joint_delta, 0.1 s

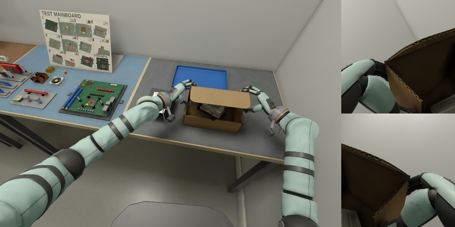R joints 17 13 19 94 93 -62 -26, 555 -248 141, 49 58 -65, 71 17 69, 60, tips 14 3 105, 18 76 106, 4 76 105. L joints 40 21 -40 83 50 -11 13, 577 -42 138, 36 -68 -64, -65 30 -69, 60, tips 13 -4 104, 18 -77 105, 4 -75 105. Torso joints 270. Base. Camera 122 5 608, 60 5 -80, 7 -100 -1

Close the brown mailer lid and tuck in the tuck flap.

R484536482537451523553499t500502500i500499500m500500500 L495514475495491562471498t501499500i500502501m500501500 B500500500
